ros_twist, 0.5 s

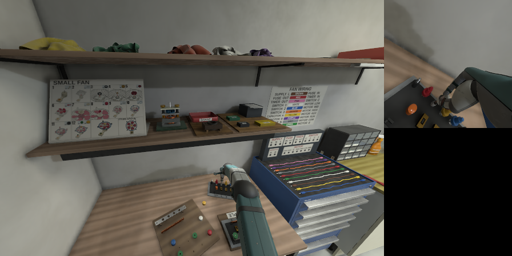R 826 -108 84, 2 0 -100, 99 -16 2, 2, tips 15 35 124, 16 57 126, 7 45 63. Base. Camera 33 169 872, 92 -4 -39, -4 -100 0

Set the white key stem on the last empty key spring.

twist: {linear: {x: -0.002, y: 0.003, z: -0.027}, angular: {x: 0.00, y: 0.00, z: 0.00}}
gripper: {position: 0.000}
thumb: {thumb_x: 0.000, thumb_y: 0.000, thumb_z: 0.000}
index: {index_x: 0.000, index_y: 0.000, index_z: 0.000}
middle: {middle_x: 0.000, middle_y: 0.000, middle_z: 0.000}
cmd_vel: {linear: {x: 0.000, y: 0.000}, angular: {z: 0.000}}
